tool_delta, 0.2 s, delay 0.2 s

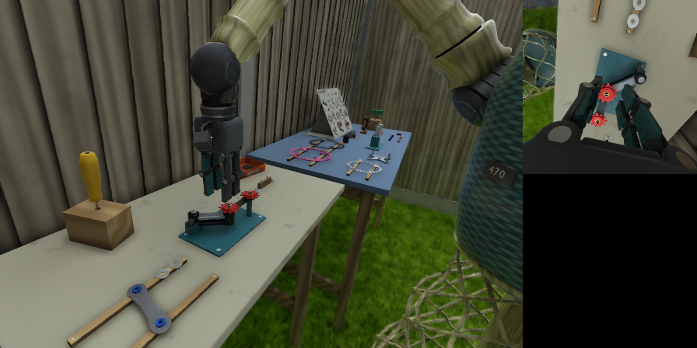R -69 240 509, 4 100 7, -86 0 52, 34. Camera 369, 2 38 93, 100 -6 0

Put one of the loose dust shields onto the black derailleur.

R577506501501469500501
